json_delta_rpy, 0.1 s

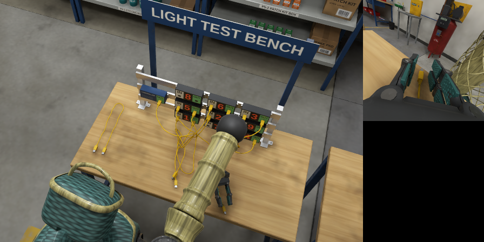R 467 -456 873, -91 -29 -30, -31 95 0, 36. Base. Camera -191 -264 2591, 54 4 -84, 11 -99 3

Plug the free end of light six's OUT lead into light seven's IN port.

{"arm": {"position": {"x": -1.3, "y": 0.4, "z": -5.4}, "grip": 0.24}}
